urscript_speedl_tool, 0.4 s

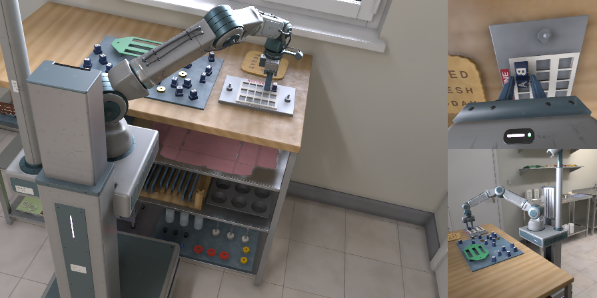R 271 931 1470, 1 100 0, -17 0 -99, 33. Base. Camera 971, 7 65 76, 99 -11 0

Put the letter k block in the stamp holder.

speedl(in_tool([0.000, 0.000, -0.012, 0.00, 0.00, 0.00]), a=5)
rq_move(177)
set_base([0.000, 0.000, 0.000])
